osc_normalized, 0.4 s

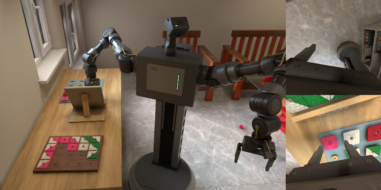R -49 -614 60, 0 0 -100, 43 -90 0, 68. L 446 482 229, 0 0 -100, 0 -100 0, 110. Base. Camera 1224 287 947, -80 -31 -51, -36 93 1

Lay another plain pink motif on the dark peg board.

[-0.028, 0.045, -0.030, 0.000, 0.000, 0.000, -0.24, 0.000, 0.000, 0.000, 0.000, 0.000, 0.000, -1.00, 0.000, 0.000, 0.000]
